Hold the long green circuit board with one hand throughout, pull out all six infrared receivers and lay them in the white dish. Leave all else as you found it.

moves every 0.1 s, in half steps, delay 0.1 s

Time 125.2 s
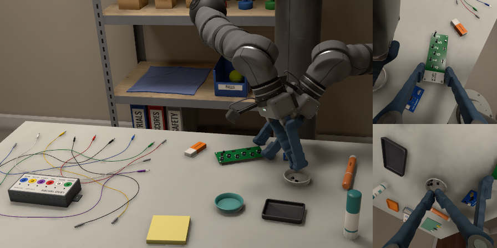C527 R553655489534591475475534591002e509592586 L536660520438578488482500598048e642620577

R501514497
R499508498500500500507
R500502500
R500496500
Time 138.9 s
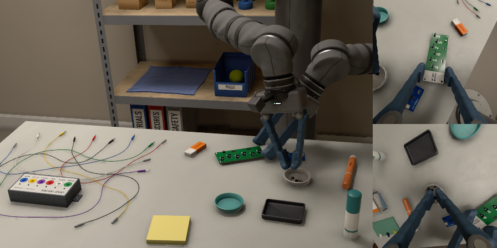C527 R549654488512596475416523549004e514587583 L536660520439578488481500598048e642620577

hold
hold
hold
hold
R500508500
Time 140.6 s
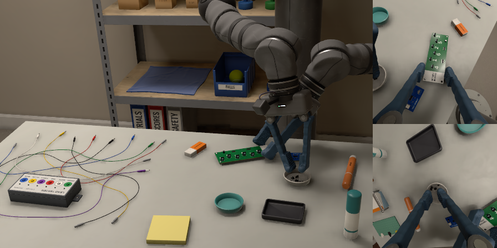C527 R551654487513596474416525549013e515587583 L536660520439578488481500598048e642620577

R492402507e463472492
R479398512
R462406518
R438420521
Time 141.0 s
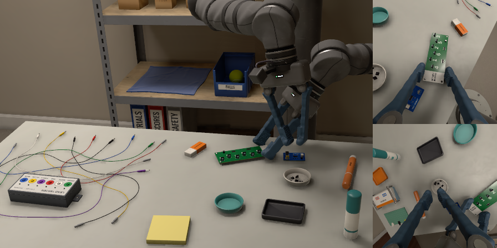C527 R548635489513596473416525549013e506583582 L536660520439578488481500598048e642620577

R418436523503500501512
R407448523
R408454522
R425462519
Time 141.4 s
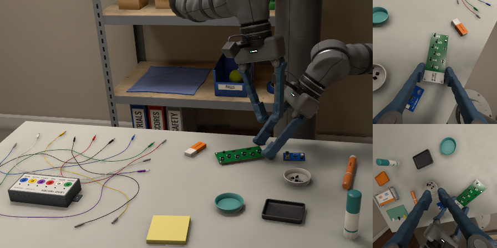C527 R535625493512596474416524549024e496582585 L536660520439578488481500598048e642620577

R445474514
R469486507
hold
hold
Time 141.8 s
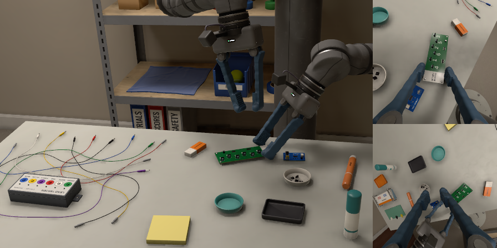C527 R526621496513596474416524549025e488580587 L536660520439578488481500598048e642620577

R500500500
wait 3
L502504499
L502500499
L500498493
L498498485500504500500
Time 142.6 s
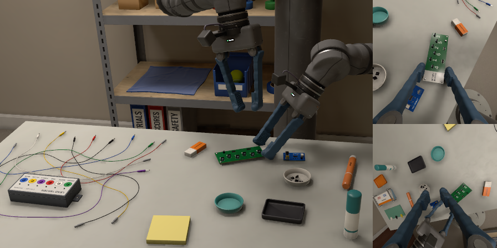C527 R526621496513596475416524549025e488580587 L536660519439579488481500598048e642620577

L492498472500508500500
L490498460500514500500
L486498445500516500500
L484498438500518500500
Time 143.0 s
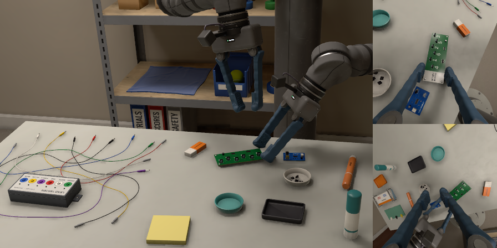C527 R526621496512596475416524549025e488580587 L535660515439579491485500599048e639617574

L483500433500520500500
L483500433499520498500
L485500439497518499500
L487500447497514499500
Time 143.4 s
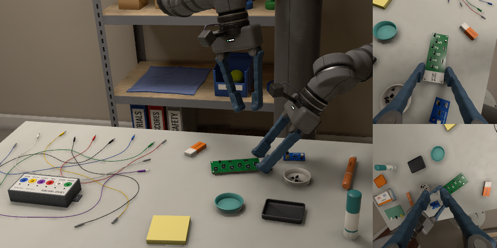C527 R526621496512596475416524549025e488580587 L532660504438579499498499600048e629608566

L490500460498510501500
L492500472499506498516
L496500486499504498500
hold
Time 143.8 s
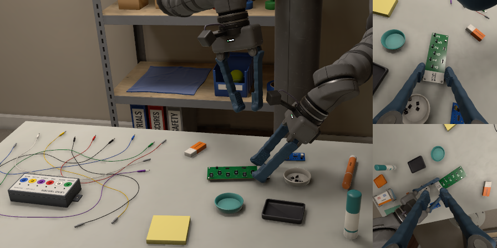C527 R526621495512596475416524549025e488580587 L530660496438578504506500600048e619599561

hold
hold
L500500500
hold
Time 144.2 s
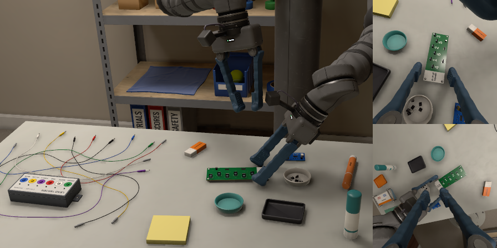C527 R526621496513596475416524549025e488580587 L530660495439579504506500600064e617598561

hold
L500498500
L500492500
L500480500
L502462499
L506442499
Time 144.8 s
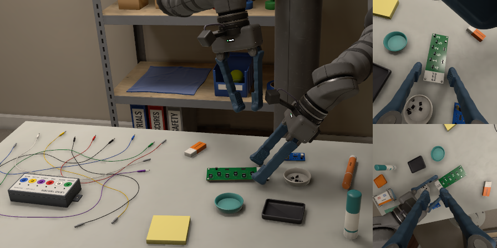C527 R526621496513596475416524549025e488580587 L530658495439579504506500600064e618598561

L513426499
L518420499
L519432500
L514448501
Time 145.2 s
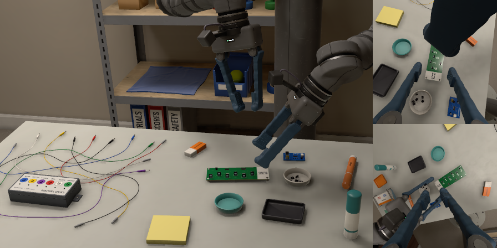C527 R526621496513596475416524549025e488580587 L532646495439579503506501600064e623597559

L507472500
hold
L502498499
hold
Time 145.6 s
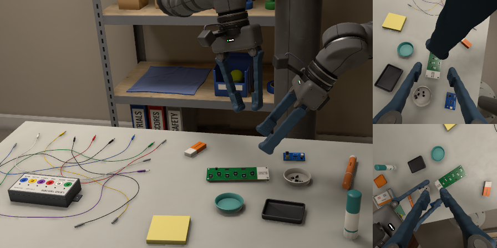C527 R526621496513596475416524549025e488580587 L534640495439579503506500600064e625596558

hold
hold
hold
hold
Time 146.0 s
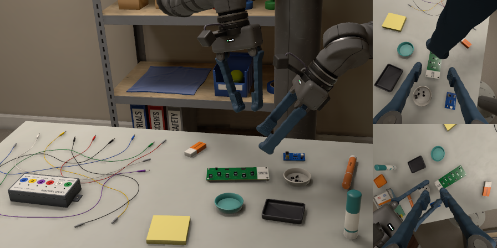C527 R526621496513596475416524549025e488580587 L534640495439579504506500600064e626596558

hold
hold
hold
hold
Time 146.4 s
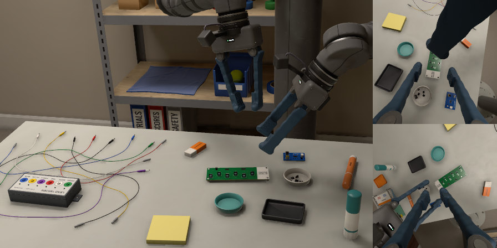C527 R526621496513596475416524549025e488580587 L534640495439579504506500600064e626596558

done
